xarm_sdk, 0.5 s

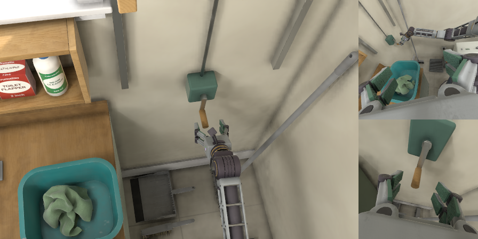R 769 -536 61, 83 -1 -55, -1 -100 -1, 79. L 341 2 415, 29 -77 -57, -94 -34 -2, 112. Camera 184 -239 1428, 42 -13 -90, -18 -98 6
right.set_servo_cartesian([768.5, -535.6, 61.4, -179.5, -56.5, -1.3])
right.set_gripper_position(603)
left.set_servo_cartesian([340.8, 2.2, 415.1, -178.3, -55.0, -71.4])
left.set_gripper_position(850)

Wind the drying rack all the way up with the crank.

right.set_servo_cartesian([710.1, -532.5, 102.0, -179.6, -56.3, -1.0])
left.set_servo_cartesian([341.1, 5.6, 415.4, -178.4, -55.1, -71.2])
